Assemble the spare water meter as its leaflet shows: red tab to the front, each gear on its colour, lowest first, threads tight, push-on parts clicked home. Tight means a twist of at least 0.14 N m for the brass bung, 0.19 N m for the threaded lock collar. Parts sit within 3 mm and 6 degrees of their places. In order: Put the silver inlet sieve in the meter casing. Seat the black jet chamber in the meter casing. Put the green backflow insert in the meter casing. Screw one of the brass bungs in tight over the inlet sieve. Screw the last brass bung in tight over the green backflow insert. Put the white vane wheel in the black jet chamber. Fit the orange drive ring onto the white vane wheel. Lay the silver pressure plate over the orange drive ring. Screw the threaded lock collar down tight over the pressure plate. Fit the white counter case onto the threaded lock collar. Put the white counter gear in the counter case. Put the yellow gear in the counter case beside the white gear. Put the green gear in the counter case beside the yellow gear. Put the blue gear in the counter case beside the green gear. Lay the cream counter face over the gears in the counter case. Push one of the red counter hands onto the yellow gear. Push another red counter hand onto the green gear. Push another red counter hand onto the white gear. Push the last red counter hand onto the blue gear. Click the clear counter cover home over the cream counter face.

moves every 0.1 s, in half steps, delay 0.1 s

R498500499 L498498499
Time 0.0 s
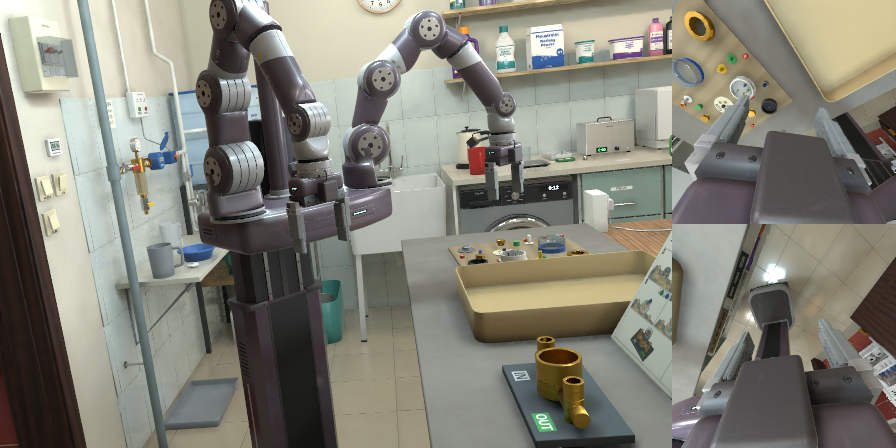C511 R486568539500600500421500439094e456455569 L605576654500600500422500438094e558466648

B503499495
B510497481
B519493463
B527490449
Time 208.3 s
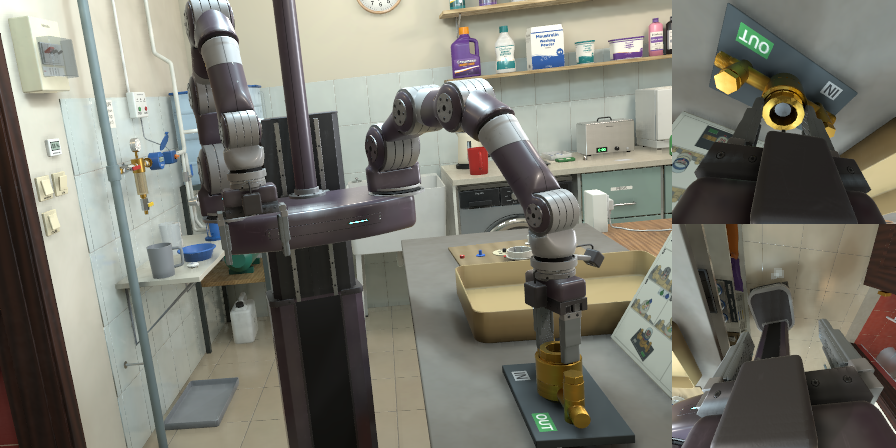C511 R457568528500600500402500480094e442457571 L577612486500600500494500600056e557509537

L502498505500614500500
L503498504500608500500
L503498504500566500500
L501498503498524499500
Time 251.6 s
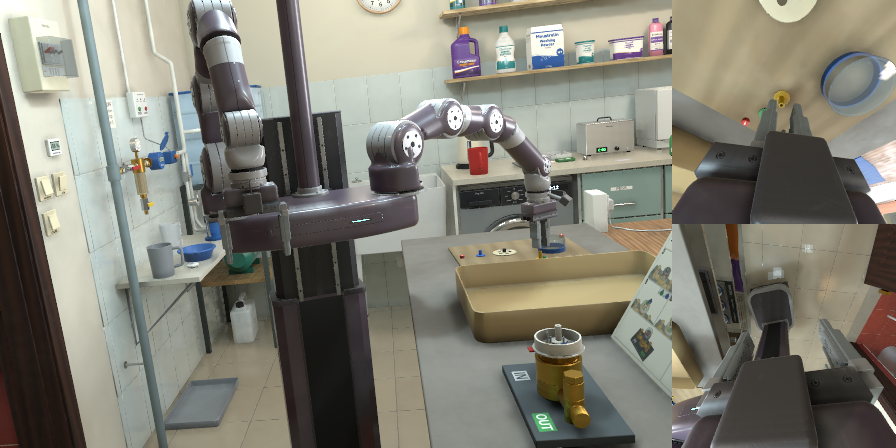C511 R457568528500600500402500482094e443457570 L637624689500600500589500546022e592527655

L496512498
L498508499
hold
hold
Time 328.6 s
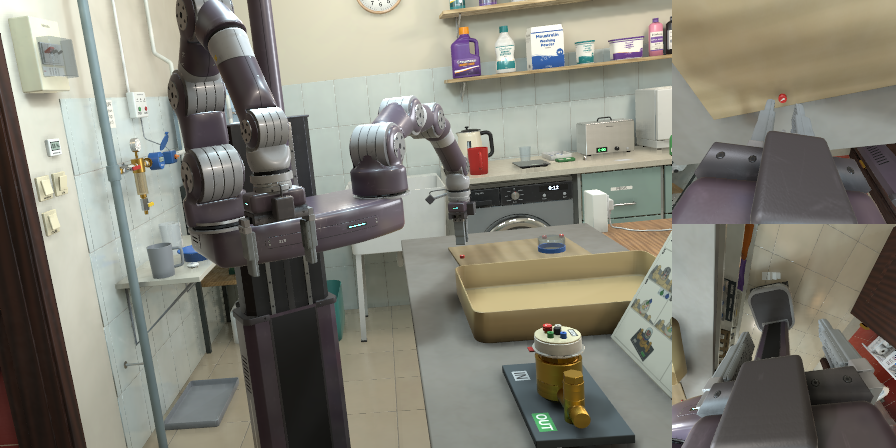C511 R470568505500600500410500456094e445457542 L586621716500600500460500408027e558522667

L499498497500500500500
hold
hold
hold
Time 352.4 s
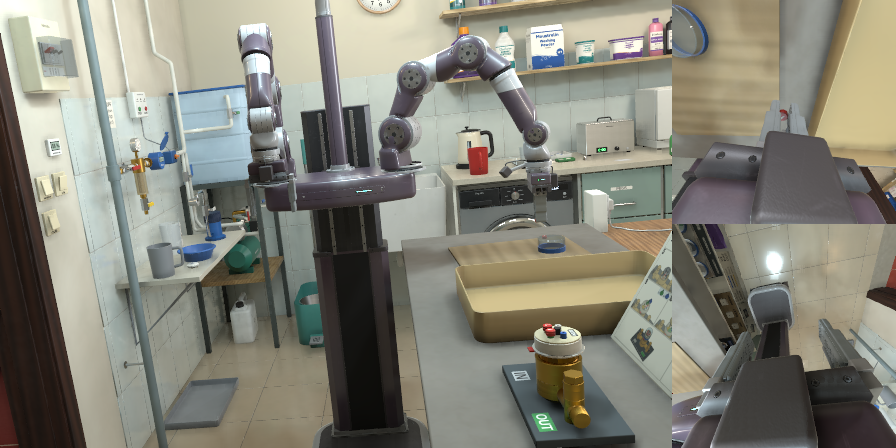C511 R454568645500600500400500507094e451457690 L629597662500600500483500402014e594481679

hold
hold
L496498503
hold
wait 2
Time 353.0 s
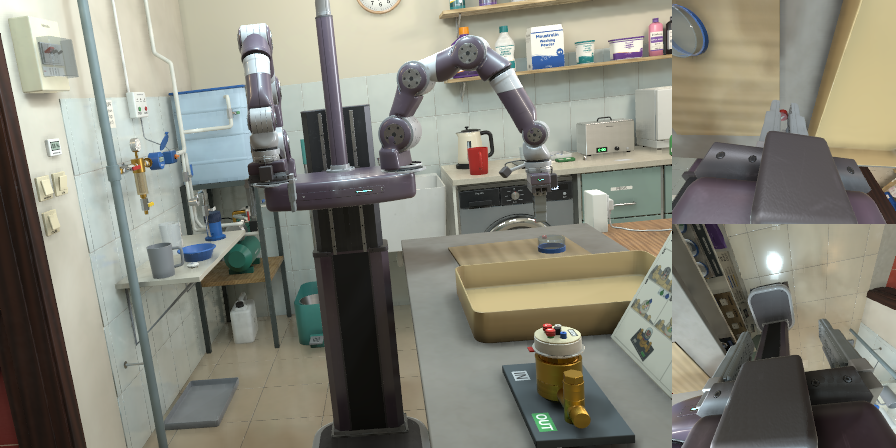C511 R454568645500600500400500507094e451457690 L629597662500600500483500402014e593481679

B502500500
B509500500
B519500500
B529500500
B538499500
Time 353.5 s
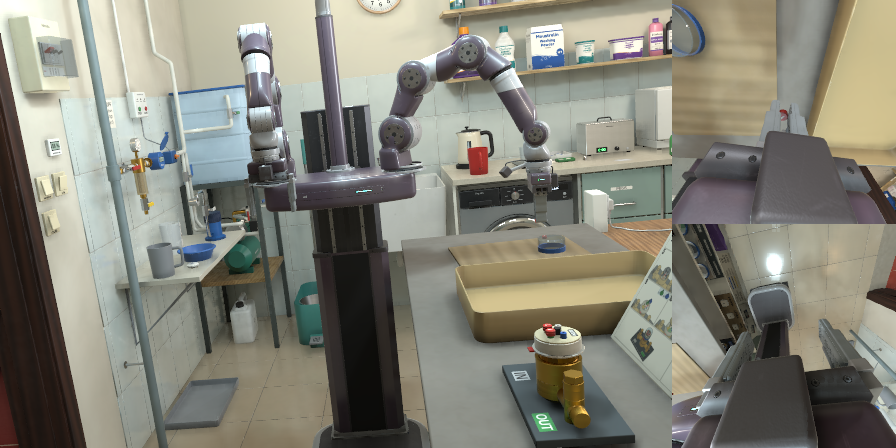C511 R454568641500600499400500507094e450457682 L629597658500600499483499402014e593481672

B546499501
B553500501
B559500501
B563499500
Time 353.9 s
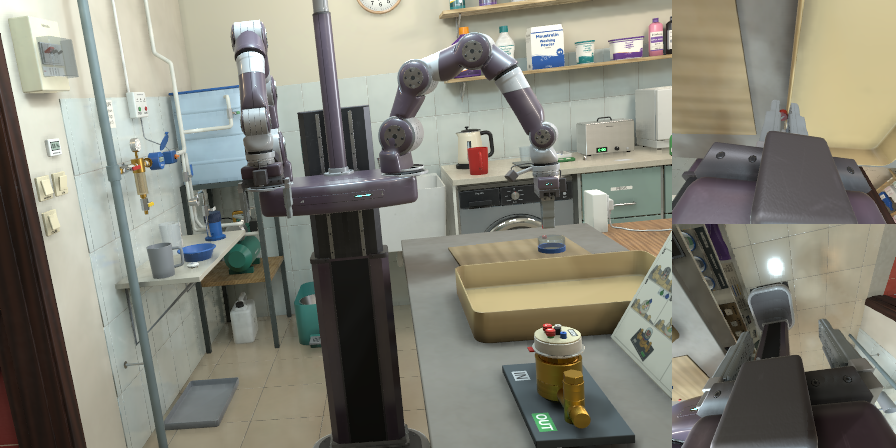C511 R452568619500600500400500507094e449457660 L627597636500600499483499402014e591481650

B566499500
B566499501
B566499501
B564500501
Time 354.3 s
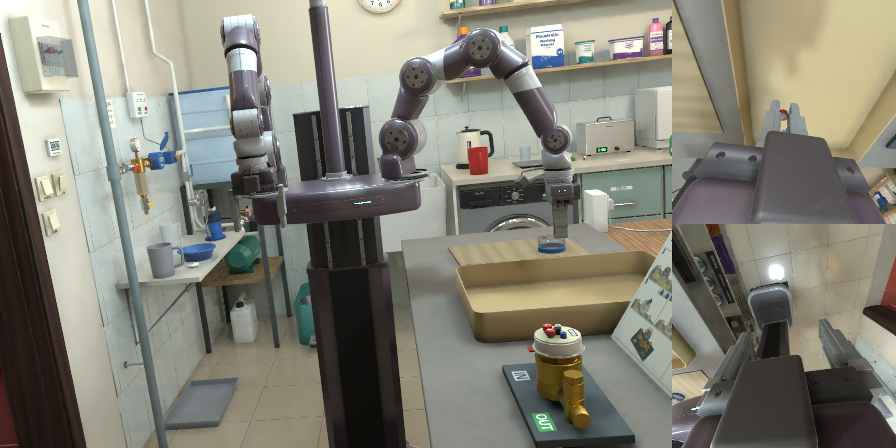C511 R450568590500600500400500506094e447457631 L625597608500600500483500401014e589481621

B559500500
B554499500
B548499501
B540500501
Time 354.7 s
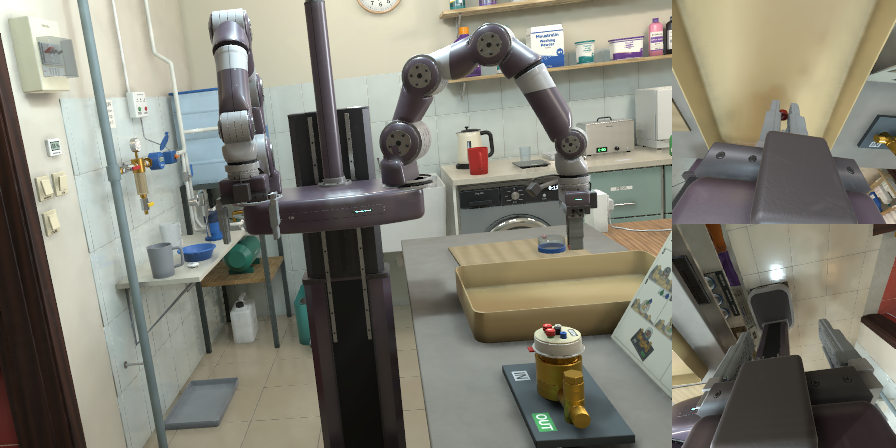C511 R449568564500600500400500506094e445457607 L624597582500600500483500401014e588481598

B531500500
B521500500
B511500500
hold
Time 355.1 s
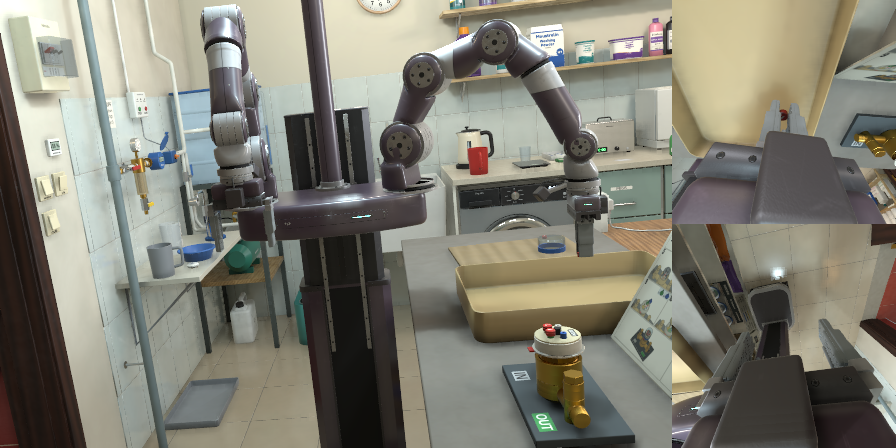C511 R448568552500600500400500506094e445457598 L623597570500600500483500401014e587481588

hold
hold
hold
hold
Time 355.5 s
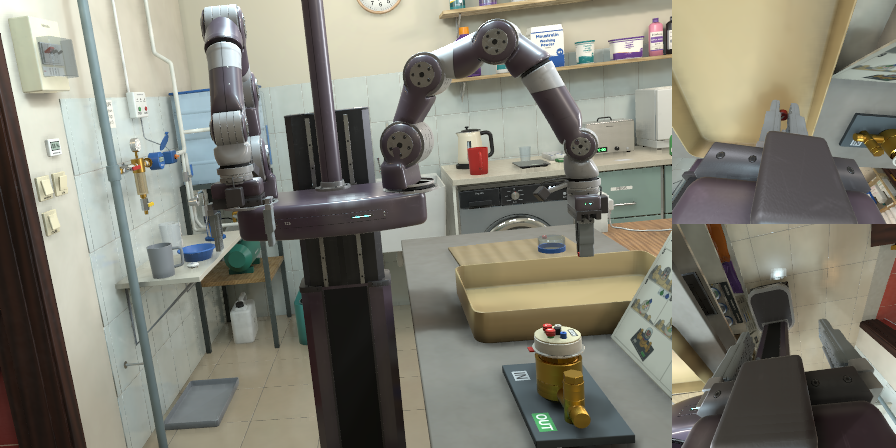C511 R448568553500600500400500506094e445457597 L623597571500600499483499401014e587481588

hold
hold
hold
L477496488500488500500
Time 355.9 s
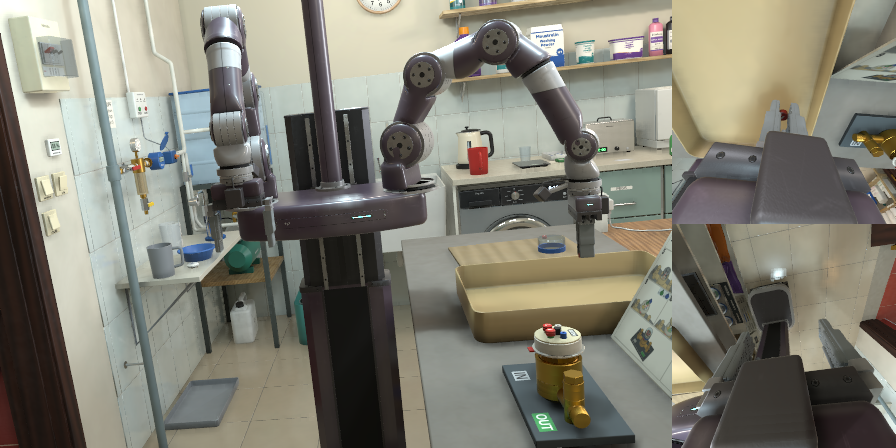C511 R448568552500600500400500506094e445457597 L623597570500600500483500401014e587481588

L454494467500478500500
L432494444500474500500
L420492425499474502500
L418490410499476502500
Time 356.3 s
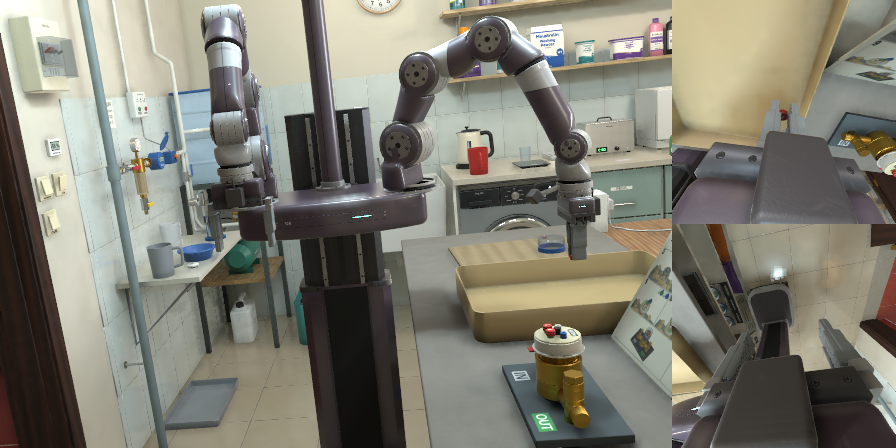C511 R448568553500600500400500506094e445457597 L612596562501600500499500400014e580478581

L423490401499476502500
L432490393497476501500
L441490388497474501500
L450492384496470503500
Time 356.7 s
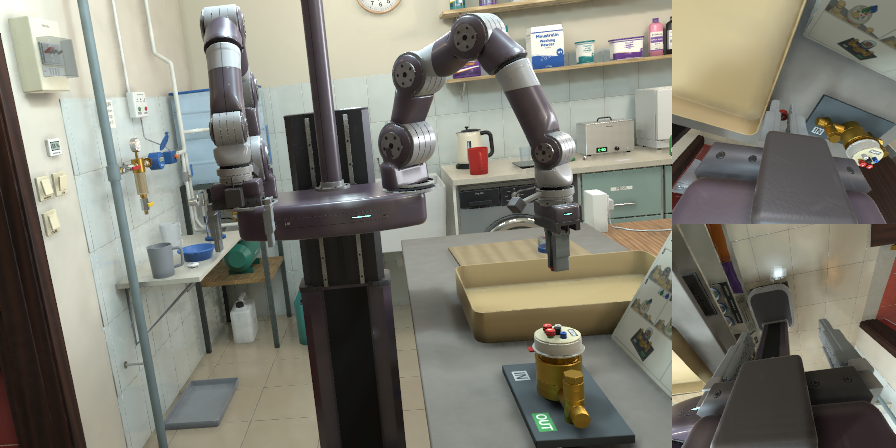C511 R448568552500600500400500506094e445457597 L596594540501600501517501402014e570479569

L456490380496466503500
L460490378497462501500
L463490377497460501500
L465492380497460501500
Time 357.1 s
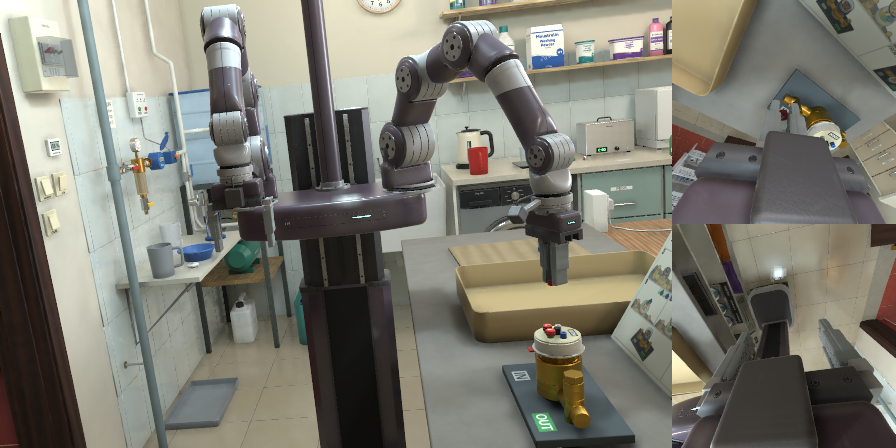C511 R448568552500600500400500506094e445457597 L587593514501600501543501410014e564486555

L468496389497464501500
L474510415497478501500
L483522446
L492516476
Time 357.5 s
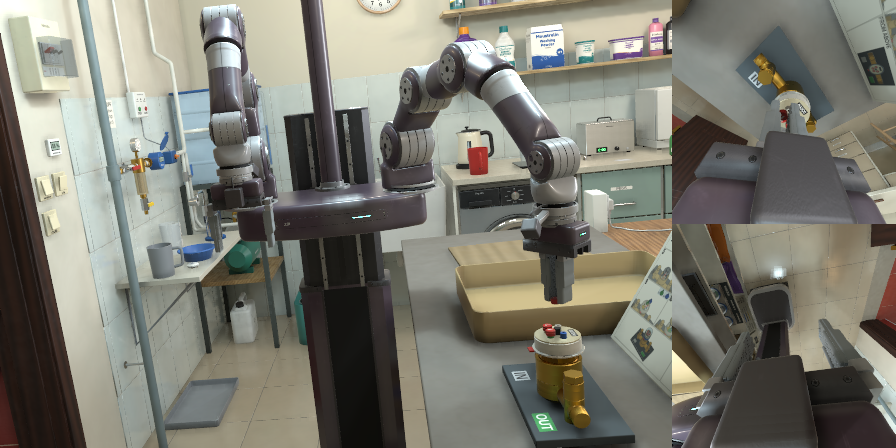C511 R448568552500600500400500506094e445457597 L580594493500600501561501421014e561496545

L498504495
hold
L499498502
hold
